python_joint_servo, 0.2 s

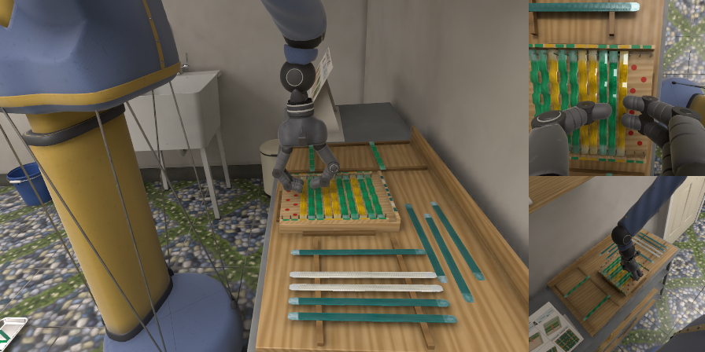R joints 95 19 -123 117 -66 -13 -7, 601 -65 70, 7 -11 -99, -98 -21 -5, 14, tips 0 -19 159, 15 18 161, -15 17 160. Torso joints 832. Base. Camera 796 -790 499, -34 82 -46, 94 34 -9
arm.servo_j([1.661, 0.330, -2.148, 2.034, -1.157, -0.224, -0.125])
arm.gripper.move(0.014)
arm.move_thumb(0.000, -0.019, 0.159)
arm.move_index(0.015, 0.018, 0.161)
arm.move_middle(-0.015, 0.017, 0.160)
torso.move(0.832)
base.move(0.000, 0.000, 0.000)

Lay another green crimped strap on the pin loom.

arm.servo_j([1.644, 0.256, -2.115, 1.940, -1.169, -0.173, -0.133])
arm.move_index(0.015, 0.017, 0.160)
arm.move_middle(-0.015, 0.018, 0.160)
torso.move(0.847)
